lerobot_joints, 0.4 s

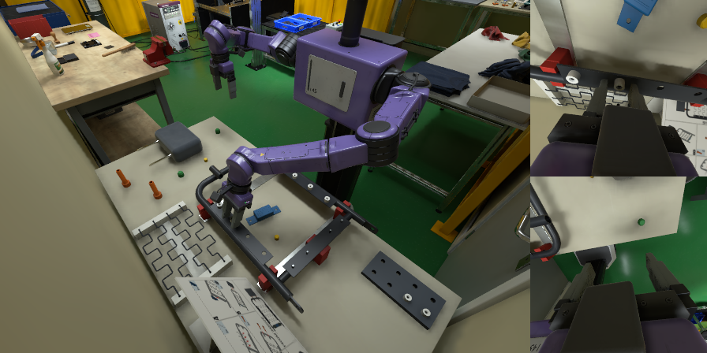R joints 150 96 50 134 -27 -138 94, 340 -350 253, 0 0 -100, 0 -100 0, 94. L joints 93 19 72 72 -79 -74 -101, 647 78 92, 34 0 -94, 1 100 0, 39. Torso joints 755. Base. Camera 848 488 750, -45 -52 -73, -75 66 -2
{"right_j1.pos": 150.3, "right_j2.pos": 96.2, "right_j3.pos": 49.7, "right_j4.pos": 133.7, "right_j5.pos": -27.4, "right_j6.pos": -138.2, "right_j7.pos": 93.8, "right_grip.pos": 100, "left_j1.pos": 92.6, "left_j2.pos": 19.1, "left_j3.pos": 72.0, "left_j4.pos": 72.4, "left_j5.pos": -79.1, "left_j6.pos": -74.1, "left_j7.pos": -101.4, "left_grip.pos": 42, "t1.pos": 754.8, "forward.pos": 0.0, "left.pos": 0.0, "turn_left.pos": 0.0}

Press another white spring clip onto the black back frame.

{"right_j1.pos": 150.3, "right_j2.pos": 96.3, "right_j3.pos": 49.8, "right_j4.pos": 133.8, "right_j5.pos": -27.3, "right_j6.pos": -138.3, "right_j7.pos": 93.9, "right_grip.pos": 100, "left_j1.pos": 96.0, "left_j2.pos": 21.2, "left_j3.pos": 71.6, "left_j4.pos": 76.9, "left_j5.pos": -76.7, "left_j6.pos": -77.1, "left_j7.pos": -97.7, "left_grip.pos": 42, "t1.pos": 754.8, "forward.pos": -0.1, "left.pos": -0.1, "turn_left.pos": 0.0}
